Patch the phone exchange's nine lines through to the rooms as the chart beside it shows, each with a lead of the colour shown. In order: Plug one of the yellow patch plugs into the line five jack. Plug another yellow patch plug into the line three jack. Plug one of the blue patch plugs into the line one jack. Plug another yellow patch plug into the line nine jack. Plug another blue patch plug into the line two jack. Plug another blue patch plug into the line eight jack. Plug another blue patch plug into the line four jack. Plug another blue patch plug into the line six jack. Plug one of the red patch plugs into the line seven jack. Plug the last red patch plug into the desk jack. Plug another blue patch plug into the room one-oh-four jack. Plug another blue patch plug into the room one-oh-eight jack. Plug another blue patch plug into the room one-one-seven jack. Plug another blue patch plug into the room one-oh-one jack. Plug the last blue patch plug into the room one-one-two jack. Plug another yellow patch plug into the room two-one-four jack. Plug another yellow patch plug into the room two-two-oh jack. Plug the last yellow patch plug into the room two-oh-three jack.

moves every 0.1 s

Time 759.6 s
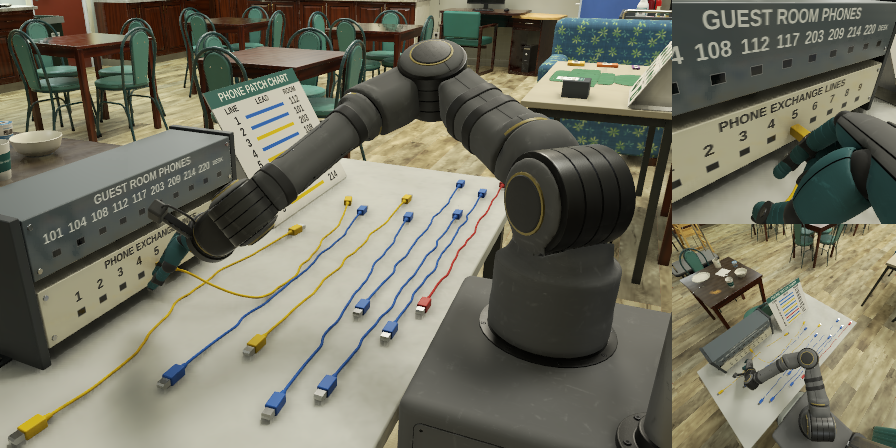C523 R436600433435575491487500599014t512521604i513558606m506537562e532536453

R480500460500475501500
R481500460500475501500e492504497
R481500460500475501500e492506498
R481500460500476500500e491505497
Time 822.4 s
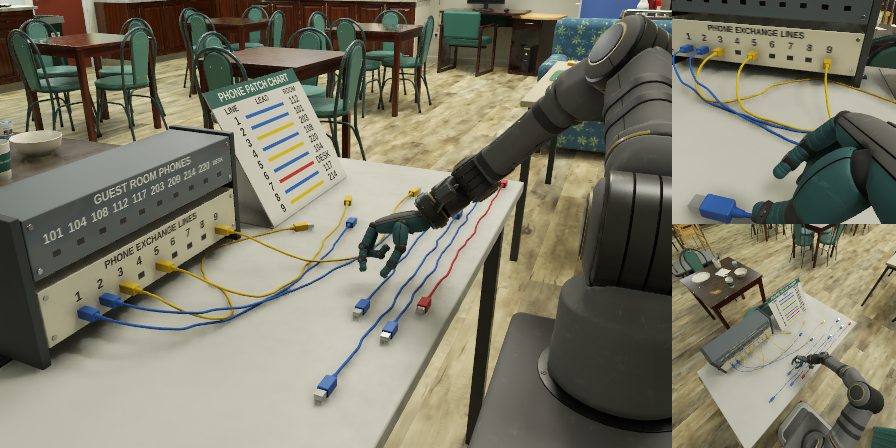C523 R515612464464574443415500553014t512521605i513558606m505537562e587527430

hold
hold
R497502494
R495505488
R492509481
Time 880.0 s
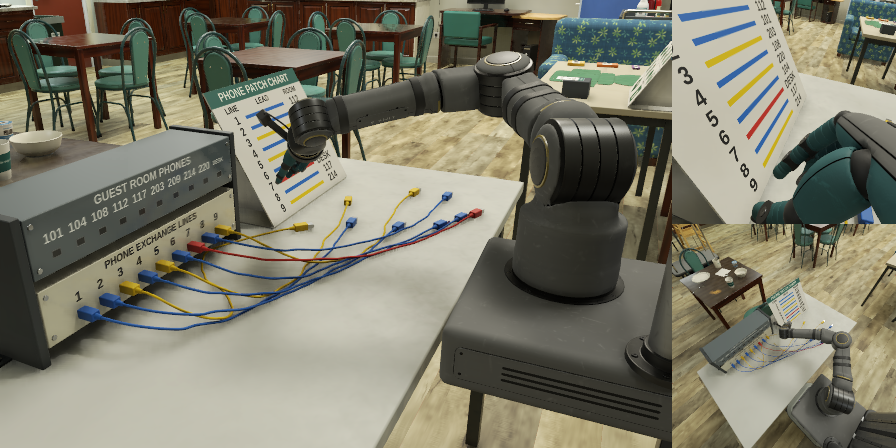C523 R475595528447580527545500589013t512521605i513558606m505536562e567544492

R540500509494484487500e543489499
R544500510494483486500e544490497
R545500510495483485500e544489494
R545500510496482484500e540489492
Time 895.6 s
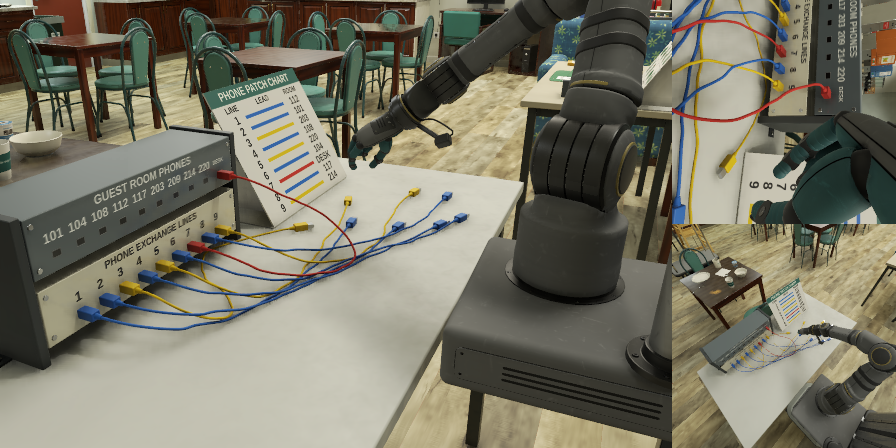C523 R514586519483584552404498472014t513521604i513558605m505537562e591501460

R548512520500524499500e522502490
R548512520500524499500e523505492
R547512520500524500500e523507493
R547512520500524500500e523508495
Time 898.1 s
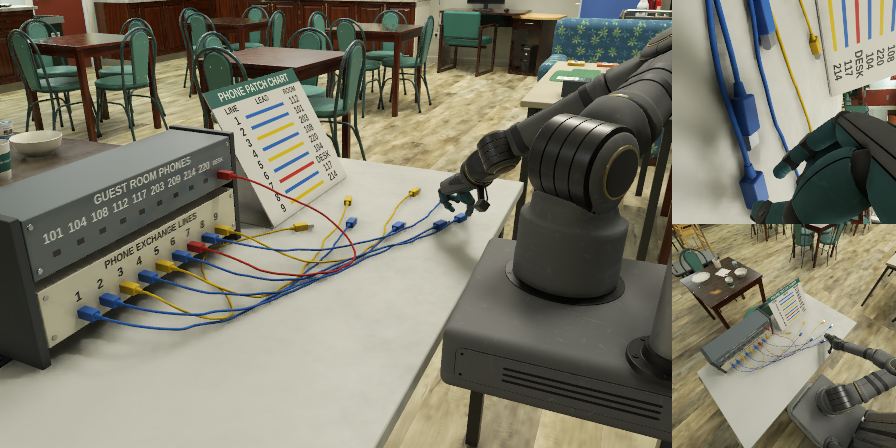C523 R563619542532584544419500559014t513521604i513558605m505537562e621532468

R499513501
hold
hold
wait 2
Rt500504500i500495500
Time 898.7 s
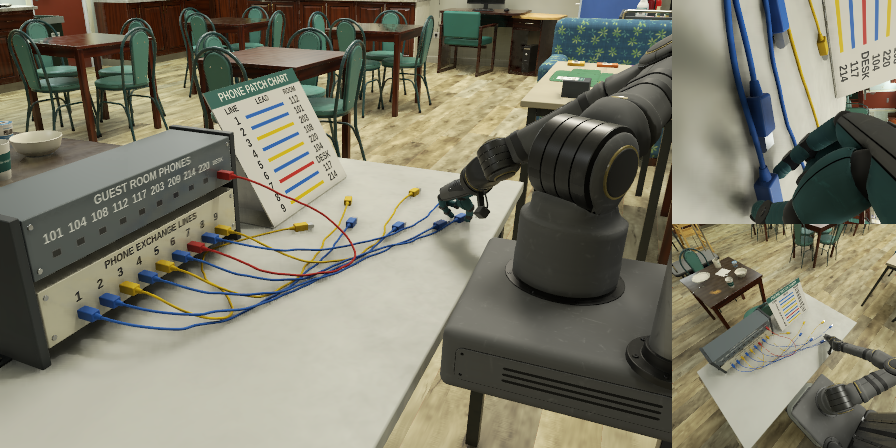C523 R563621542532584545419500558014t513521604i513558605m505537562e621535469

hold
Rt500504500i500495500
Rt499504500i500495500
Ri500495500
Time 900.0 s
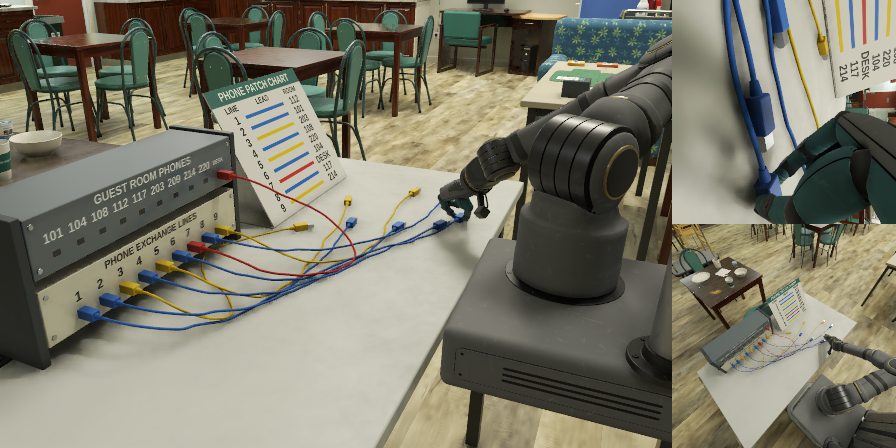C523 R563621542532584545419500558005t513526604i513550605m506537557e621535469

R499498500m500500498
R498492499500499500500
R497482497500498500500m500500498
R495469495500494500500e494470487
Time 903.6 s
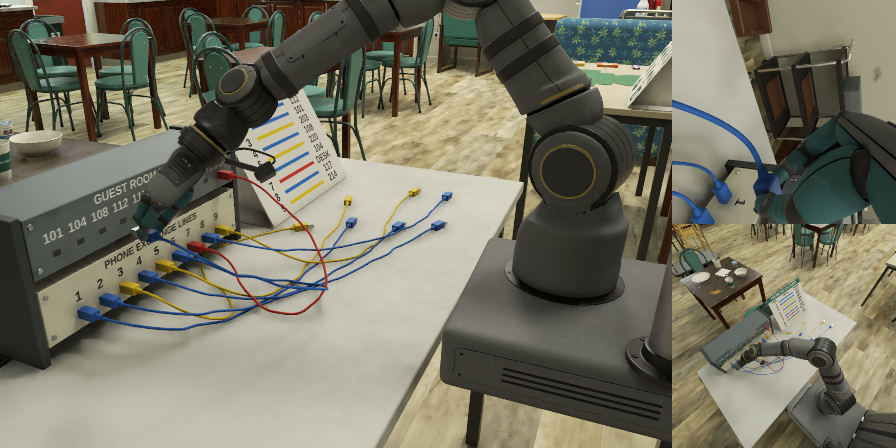C523 R436581429451584523458500409005t513527605i513551605m506538552e541504448

R450513498500486500500
R462513506500490501500
R473511509500494501500
R485507507
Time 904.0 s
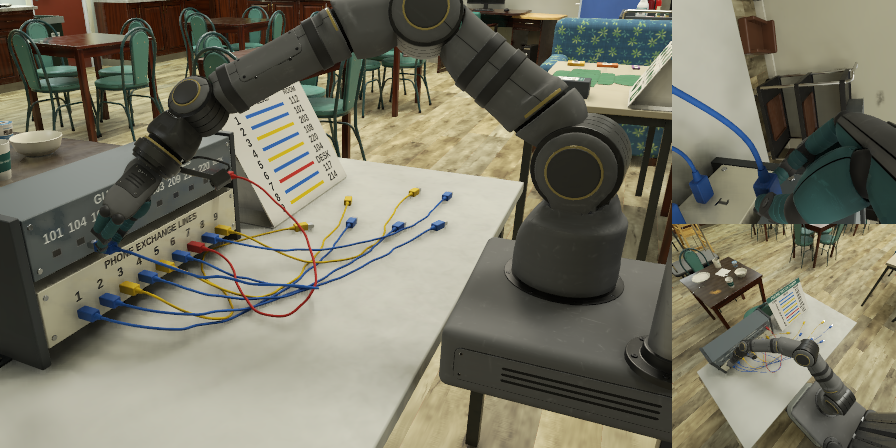C523 R424585430449584517469500405005t513527605i513551605m506538552e528516449

hold
hold
hold
hold
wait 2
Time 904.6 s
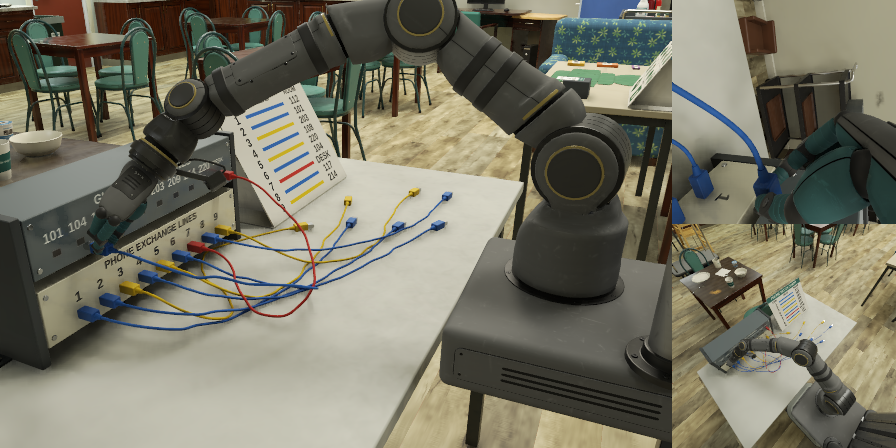C523 R423586430448584517469500405005t513527605i513551605m506538552e526518450

R501499501t501510497i501492498
hold
hold
hold
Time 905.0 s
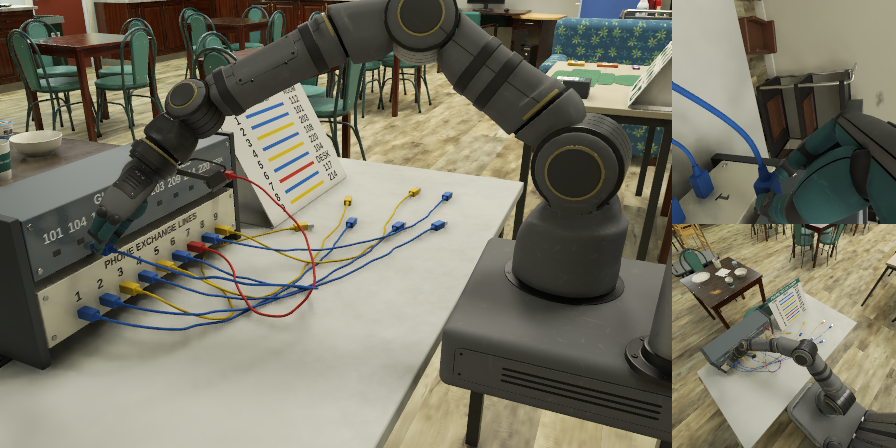C523 R423586431448584517469500405005t513527604i513551606m506538552e527518450

R497498503498500499500
R493497504498500497500
R491498505498500497500
R491498505
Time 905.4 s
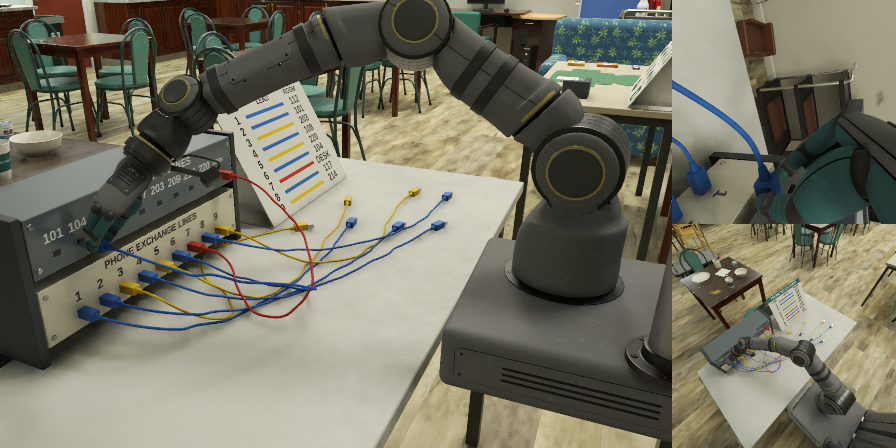C523 R421585432450585515469499405005t513527604i513551606m506538552e525520449

R492500505
R492500505
hold
hold
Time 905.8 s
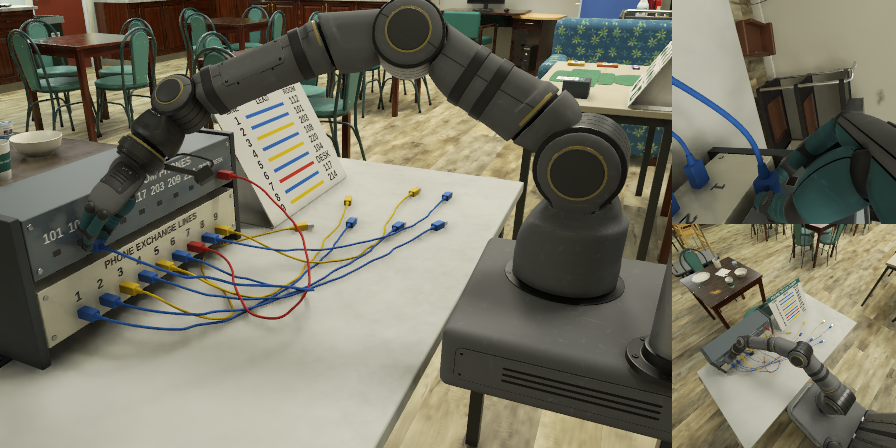C523 R419585432451586515469499405005t514528604i513551606m506538552e523522449

hold
hold
hold
R497499503t499511496i502487496m500500501
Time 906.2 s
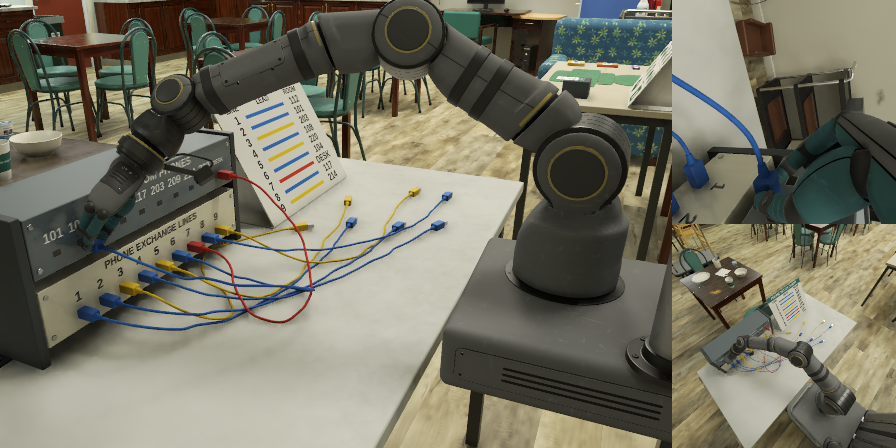C523 R419585432451586515469499405005t515528604i513551606m506538552e523523449

R496499504t500521491i504478490
Rt502529486i506470484
Rt502528486
Rt502529485i506469483
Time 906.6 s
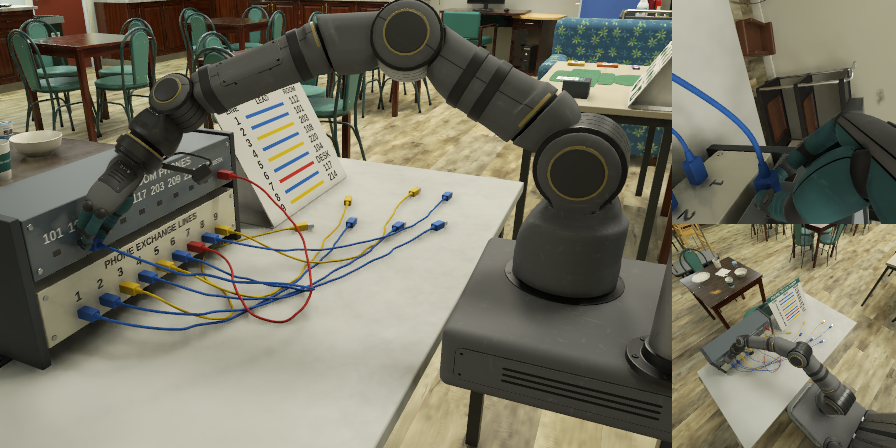C523 R418585433451586515469499405003t515529604i514551605m506538553e522523449

hold
Rm500500499
hold
R498500503
R497500504
R496501504
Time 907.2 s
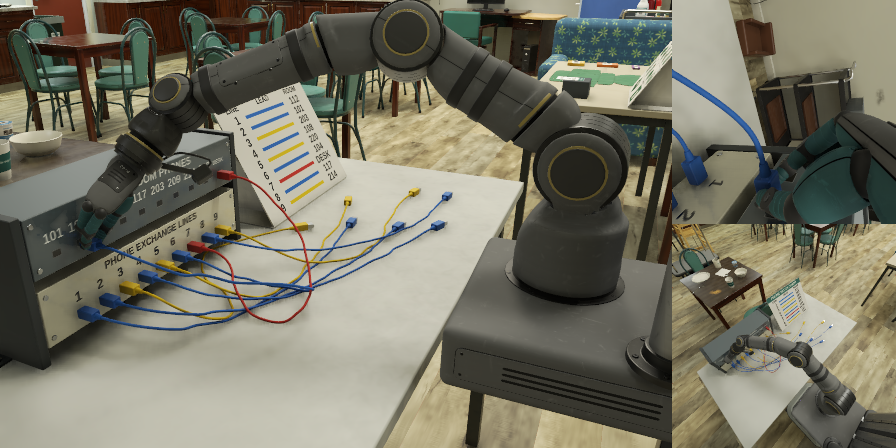C523 R418585433451586515469499405003t515529604i513551605m506538552e522524449

R496501505t501528486i506469484
R495501505
R495501506
R494501506t500527486i506468482
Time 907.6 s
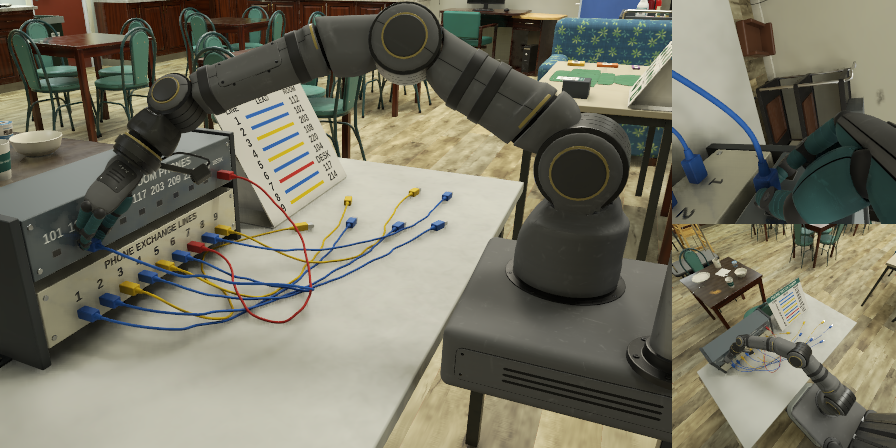C523 R418585433451586515469499405003t516530604i514551606m506538552e521525449

hold
R494501506
R494501507
R493502507500501501500
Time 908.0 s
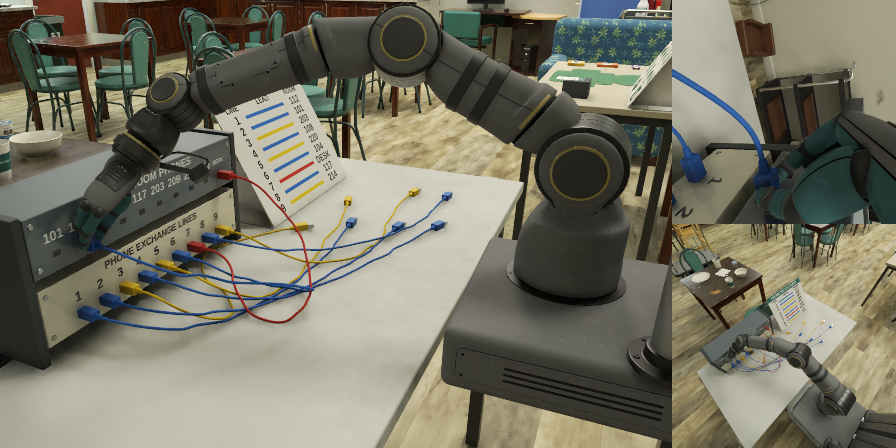C523 R417585433451586515470499405002t516530603i514551606m506538552e521525449

hold
R495501506
hold
hold
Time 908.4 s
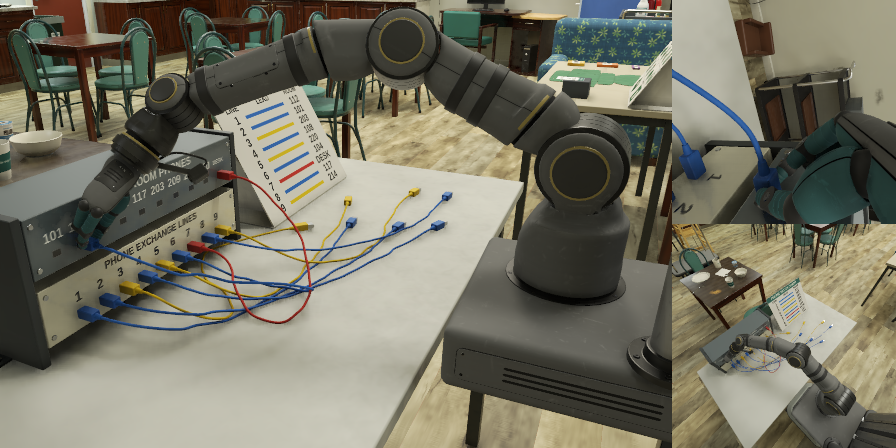C523 R416585434451586514469498405003t516530603i514551606m506538552e521526449

Rt499527487i506469483
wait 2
R499500503t499514495i503483494
R502498500t501500500i501500500
R503496499t500499500i500501500
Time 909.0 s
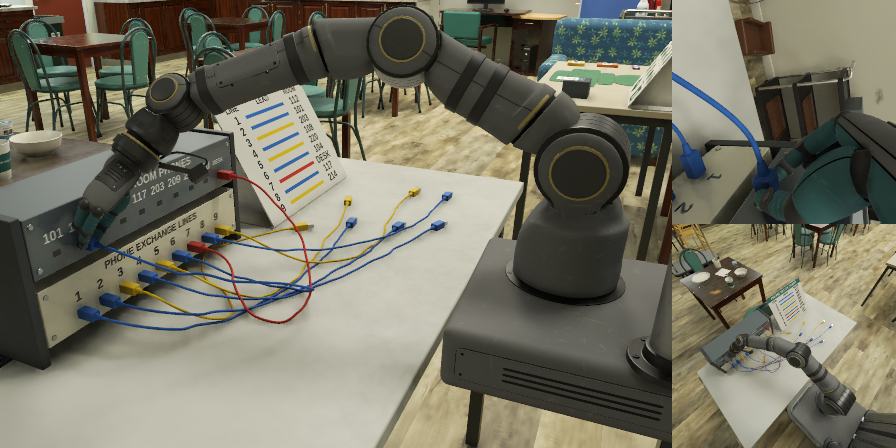C523 R417585434450586515469499405004t516529604i515552606m506538552e521525449

R503493499t500499500i499501500
R506484497t500499499i499501499
R513476495500501500500t500498499i499502499
R529475489500506500500t498494500i499505499m500499504
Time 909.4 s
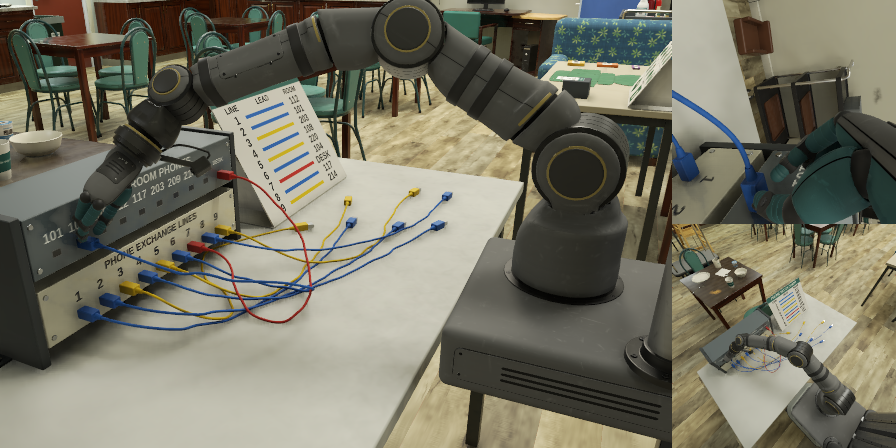C523 R418581433450585515469499405007t516527603i514554605m506538552e523521449

R546479486500512500500i499504500m500498506
R559488496500517500500t498496501m500499507
R565497511500520500500m500500505
R563505528500522499500m500500502
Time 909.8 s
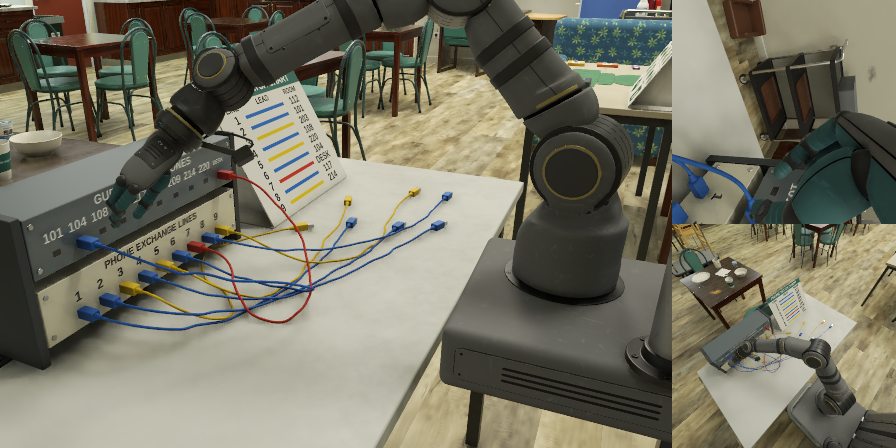C523 R435576431452585523454498411014t514521604i513558605m506536559e539505447

R560509538501522499500t499500500i500499500m499500502
R556511543501523499500
R555511546501523499500m500500502e542482494
R553511546500523499500e539486494
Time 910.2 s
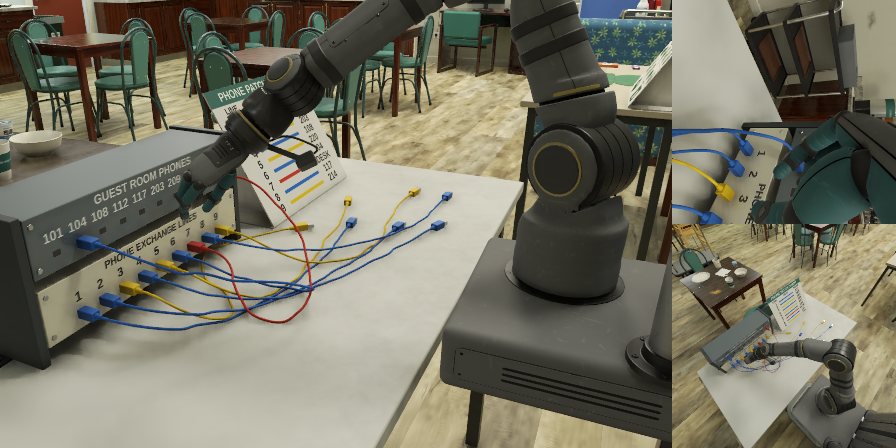C523 R454579444460585535433498426013t513521604i513558605m505536561e555497446

R552511546500522499500e537490497
R547512541500520499500e534495506
R542512537501517499500e537504527
R538509534501516499500
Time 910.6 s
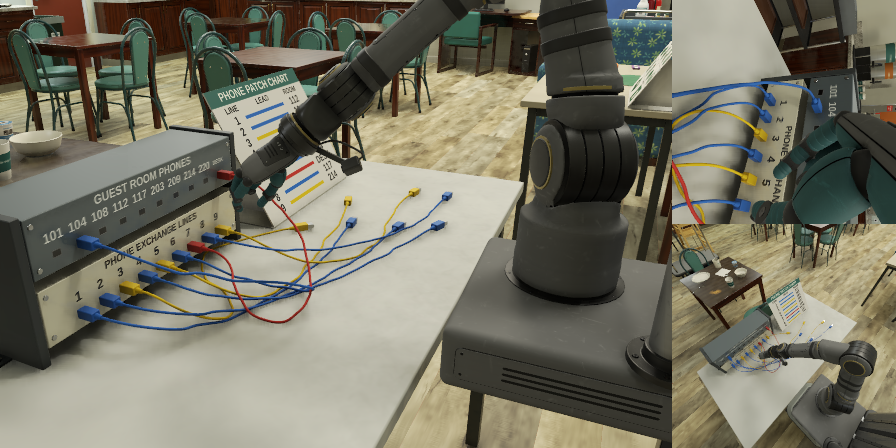C523 R470582458469585543417499444013t513521604i513558605m506536562e567495448

R539507537500517500500
R542506543501520501500
R544508549501522501500e545517526
R544509553501523500500e540515516
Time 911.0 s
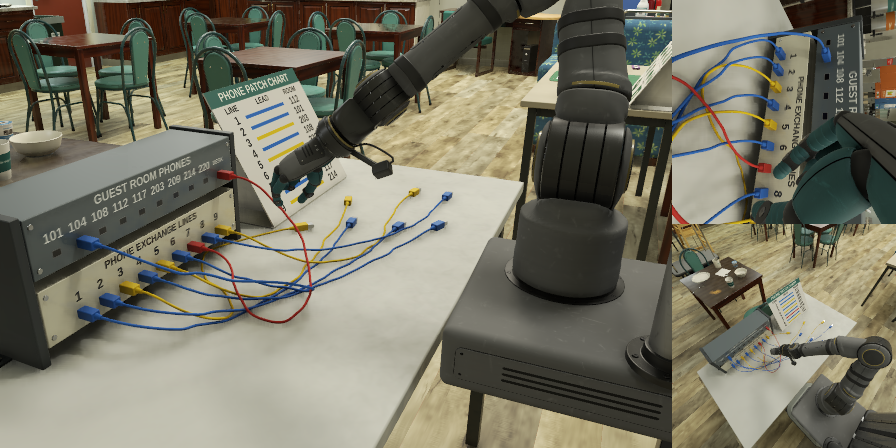C523 R484585472479585549407499462013t513521604i513558605m506536562e582500461

R543509555500523500500e535513509
R542510556500522500500e530511505
R543510556501522500500e527510503
R545510554501522499500e526510501
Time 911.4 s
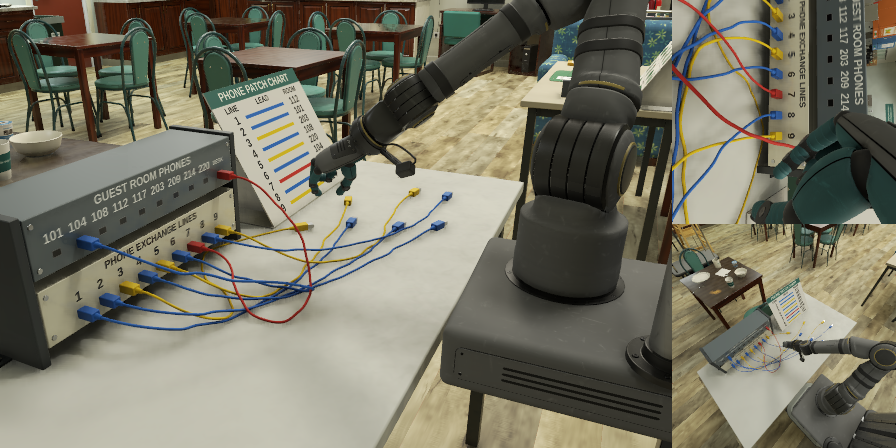C523 R498588490492585553401498487013t513521604i513558605m506536562e592504463

R548510551501522499500e526510499
R550509549501522499500e526509496
R553510546500522500500e526509494
R555510543500522500500e525509492
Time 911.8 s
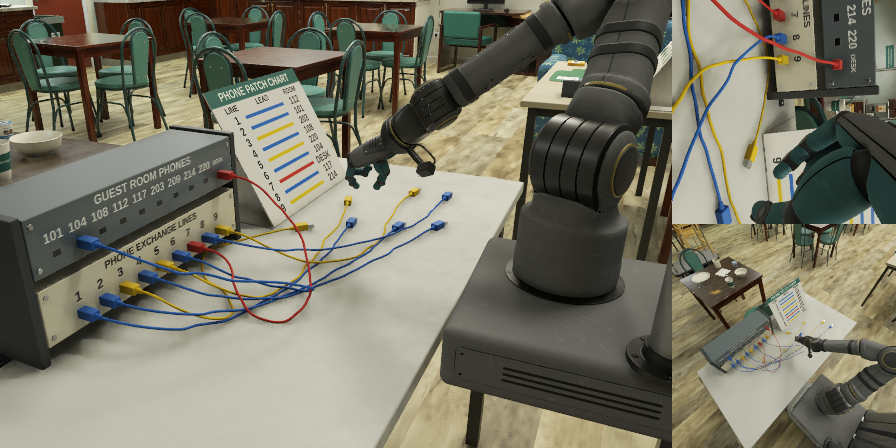C523 R515591507505584554401499511013t513521604i513558605m506536562e601507463

R558510540500522499500e525509491
R559510537501522499500e523509491
R558514536501523499500e522512495
R557518535501523499500e520516500
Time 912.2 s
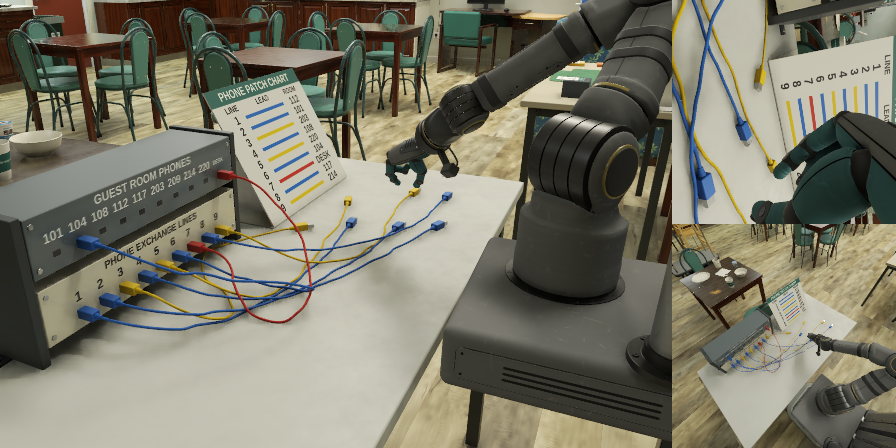C523 R535595520519584551407499536013t513521604i513558605m506536562e609511460

R547525530500522499500e517523510
R535530524500519499500
R520531514500515500500
R509528507500511500500
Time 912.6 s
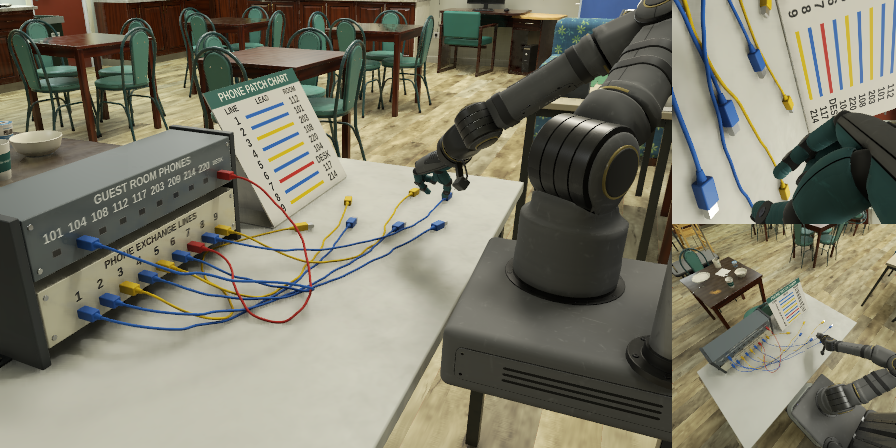C523 R548604528530584545417500556013t513521604i513558605m506536562e614519464

R502519502
hold
hold
hold
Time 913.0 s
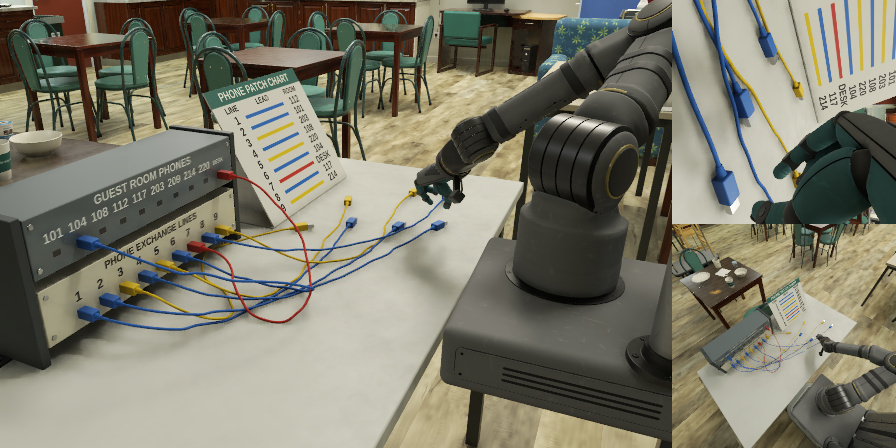C523 R549609528532584544420499560013t513521604i513558605m506536562e615523468

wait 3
R499500500
hold
hold
R499507503
R500515505e502516510
R500525508500500499500e503524515
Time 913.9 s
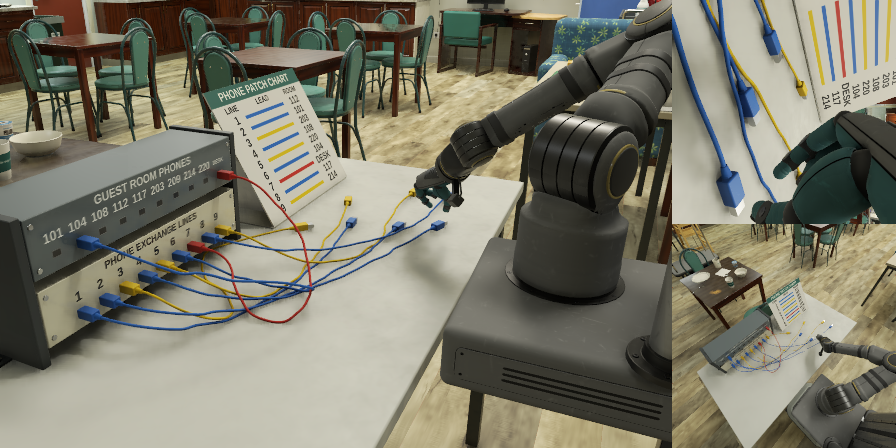C523 R549612529532584544420500560013t513521604i513558605m506536562e615524469

R501530508e503529516
R500528507
R500521504500499500500
R499512501
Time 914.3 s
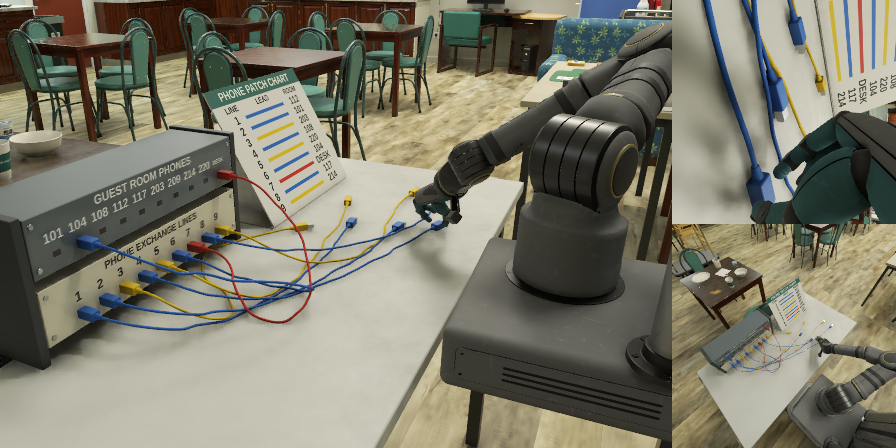C523 R549620532533584544420500560013t513521604i513558605m506536562e615533474

R499506500
hold
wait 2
Rt500502500i500497500
Rt500504500i500495500
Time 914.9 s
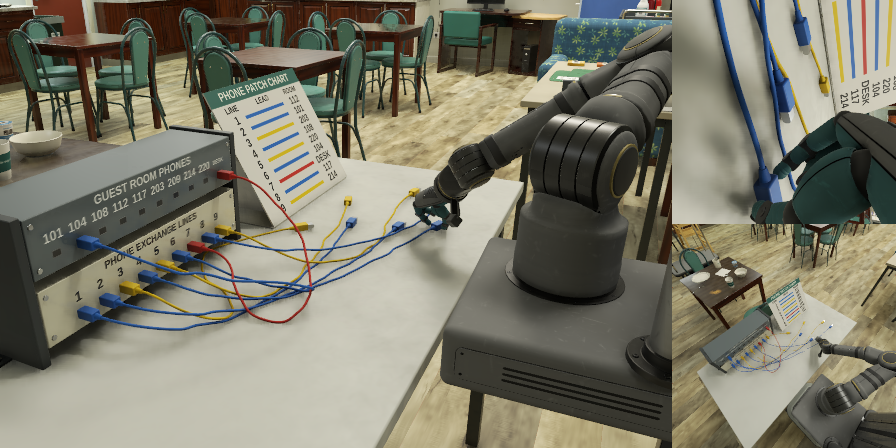C523 R549621531532584544420500559013t513522604i513557605m506536562e615534474

Ri500495500
Rt500504500i501494500
Rt500503500i501494500
Rt500501500i500498500
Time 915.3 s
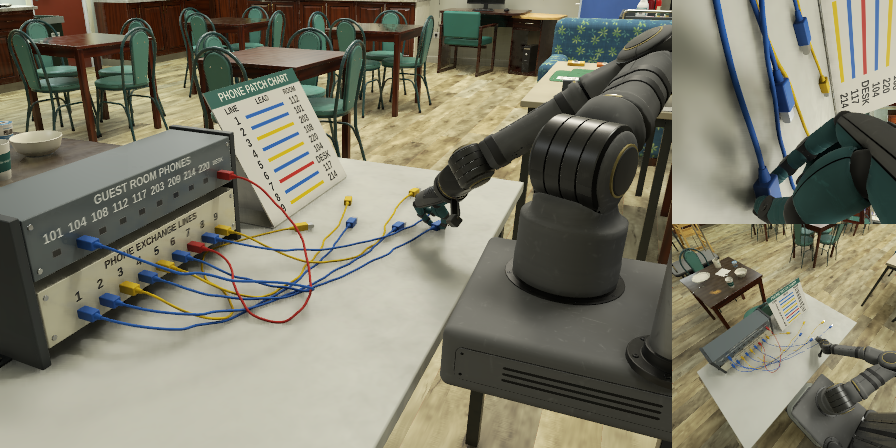C523 R549621531532584544420500559006t513525604i513551606m506536562e615534474

Rt500503499i500496498
Rt500507498i501492497m500500498
Rt501509498i502491497m500500497
Rt501510497
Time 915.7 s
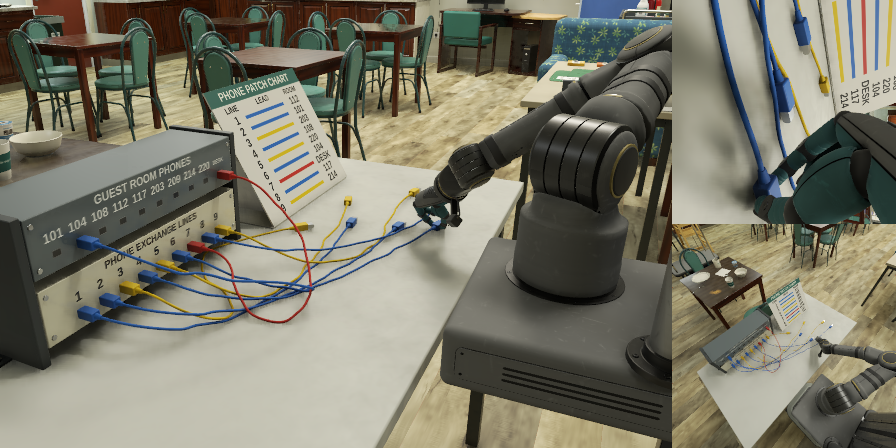C523 R549621531532584544420500559005t513525604i513550605m506536561e615534474

Rm500500497
Ri501491497m500500497
hold
Rm500500497
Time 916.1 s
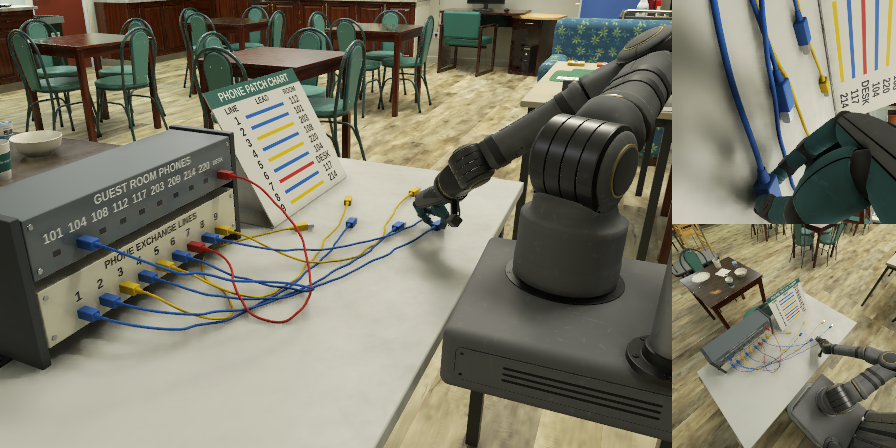C523 R549621531532584544420500559005t513526604i514550605m506537557e615534474

hold
R499495499
R498488498500499500500m500500498
R496476497500496500500e499479489
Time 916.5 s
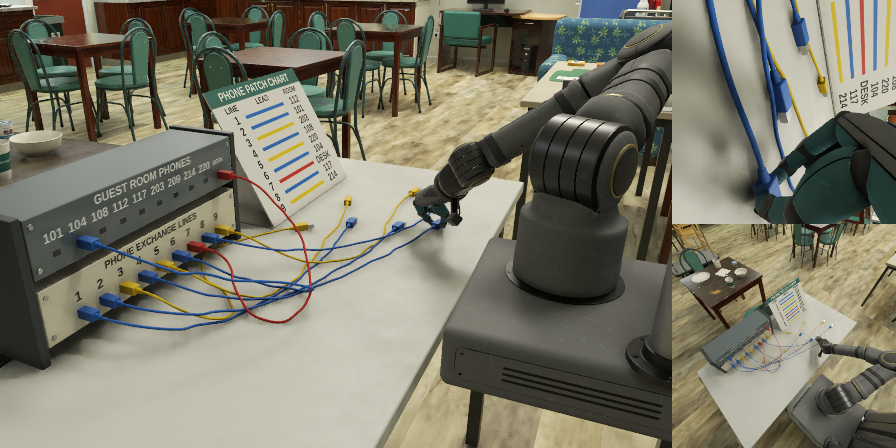C523 R549620531532584544420500559005t513526604i514550605m506537555e615532474

R493464495500492500500e498467481
R488454490500486500500m500501499e494456473
R481447484500482500500e488448465
R470449477500479500500e481449465
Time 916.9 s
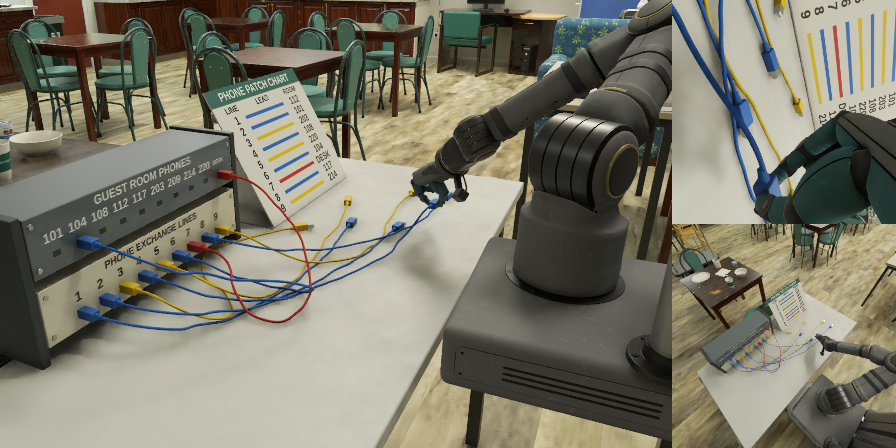C523 R546606529526584548413500549005t513526604i514550605m506537553e614520466

R458457472500477500500e475456472
R449469468500476500500e473467483
R443479466500476500500e473478495
R441487464500476500500e475486503
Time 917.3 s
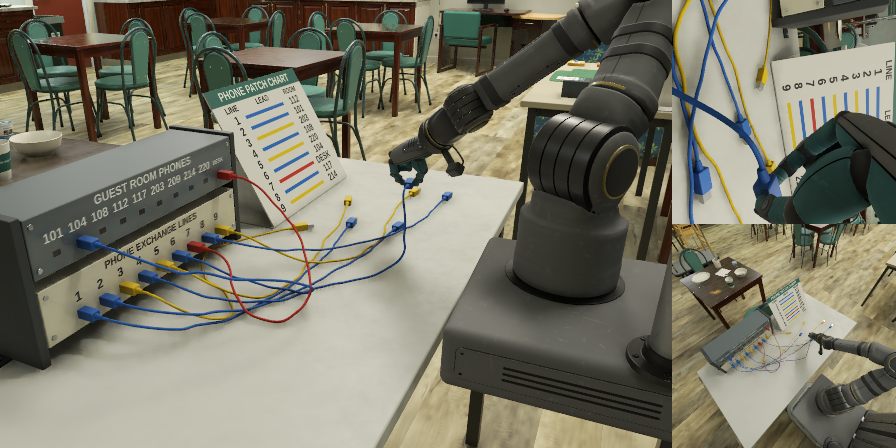C523 R531594519513584553403500524005t513526604i514550605m506538553e605507459

R441490462500477500500e475491507
R443492460500477500500e475492507
R445492457499478500500e474493505
R447492453499478500500
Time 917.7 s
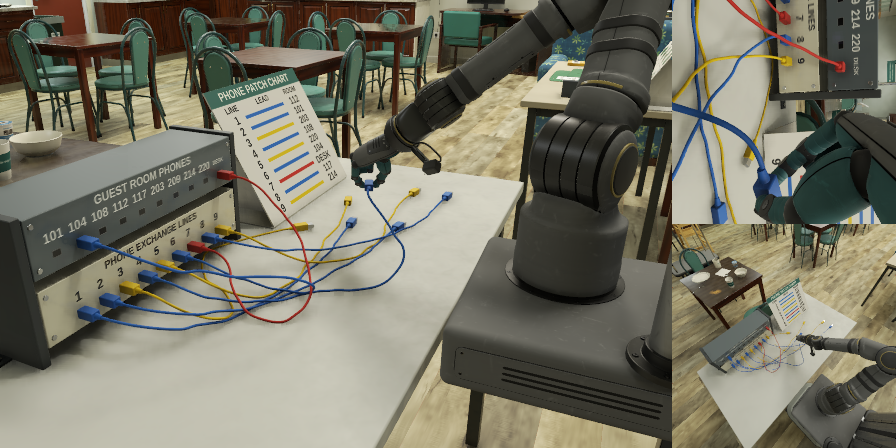C523 R511591506499584555400500498005t513526604i514550605m506538553e597504461

R450492450499479500500
R453492447500478500500
R457493445500478500500
R458492444500478501500e476494499
